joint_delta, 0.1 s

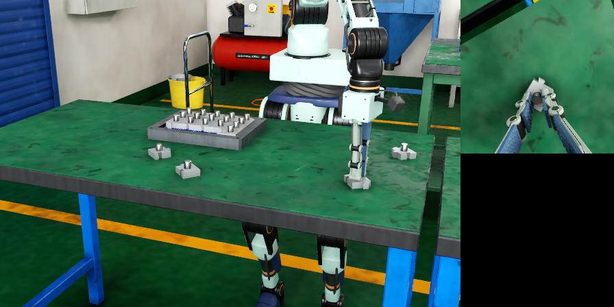R joints -23 58 5 70 -5 52 -50, 590 271 37, 1 0 -100, 98 -19 1, 17. Torso joints 406. Base. Camera 1763 445 480, -87 -36 -33, -38 92 0

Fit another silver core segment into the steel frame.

R501485500508501506504483 B500500500
